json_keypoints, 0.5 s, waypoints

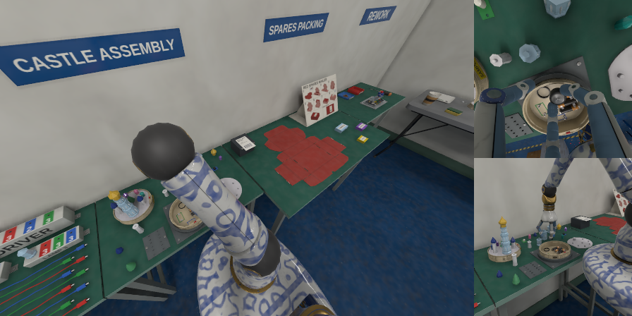R 474 90 81, 1 1 -100, -79 -61 -1, 40, tips 0 -41 147, 19 11 148, -19 10 148. Base. Camera 6 106 739, 56 -39 -73, -57 -82 0
{"arm": {"points": [473.0, 88.9, 200.9, 497.6, 108.3, 81.3, 450.0, 71.8, 80.6], "thumb": [0.0, -40.9, 146.7], "index": [18.9, 10.7, 147.8], "middle": [-18.9, 10.1, 147.7]}, "base": [0.0, 0.0, 0.000]}

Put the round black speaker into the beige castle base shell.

{"arm": {"points": [463.8, 127.3, 174.9, 483.9, 137.8, 55.0, 443.7, 119.1, 54.9], "thumb": [0.0, -40.8, 146.7], "index": [6.2, 9.8, 143.4], "middle": [-6.1, 9.5, 143.3]}, "base": [0.5, -0.2, -0.001]}
